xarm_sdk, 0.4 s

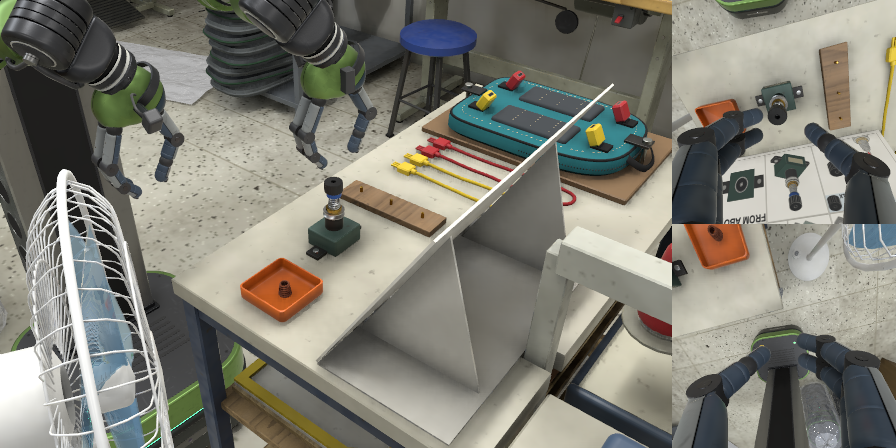R 514 -109 163, 0 0 -100, -7 -100 0, 27, tips 0 -23 145, 12 21 146, -12 21 147. L 631 125 158, 0 1 -100, 22 98 1, 42, tips 0 30 146, 12 -30 147, -12 -29 147. Base. Camera 1241 -461 647, -58 56 -59, 70 72 -1
right.set_servo_cartesian([514.0, -108.7, 162.9, -179.8, -0.1, -3.8])
right.set_gripper_position(180)
right.move_thumb(0.0, -22.6, 145.4)
right.move_index(11.5, 21.1, 146.5)
right.move_middle(-11.5, 21.4, 146.6)
left.set_servo_cartesian([631.3, 125.4, 157.6, 179.5, 0.1, 167.2])
left.set_gripper_position(285)
left.move_thumb(0.0, 30.0, 145.6)
left.move_index(11.5, -29.7, 146.9)
left.move_middle(-11.5, -29.0, 146.9)
base.move(0.0, 0.0, 0.0)

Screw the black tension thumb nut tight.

right.set_servo_cartesian([514.4, -108.4, 162.8, -179.9, -0.1, -3.8])
right.set_gripper_position(181)
right.move_thumb(0.0, -22.4, 145.3)
right.move_index(11.5, 21.2, 146.4)
right.move_middle(-11.5, 21.1, 146.5)
left.set_servo_cartesian([607.0, 166.7, 196.7, 179.6, -0.1, 167.2])
left.set_gripper_position(287)
left.move_thumb(0.0, 30.3, 145.6)
left.move_index(11.5, -30.1, 147.1)
left.move_middle(-11.5, -28.9, 147.0)
